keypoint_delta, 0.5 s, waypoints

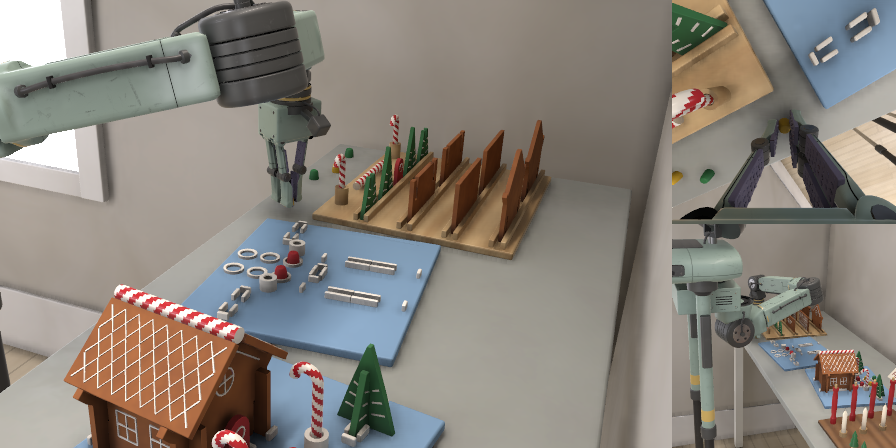R -59 438 1114, 0 100 0, -77 0 -63, 14. Base. Camera 474, 1 40 91, 100 -3 0

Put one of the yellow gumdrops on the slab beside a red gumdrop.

R490467407496501498504501502 B500500500
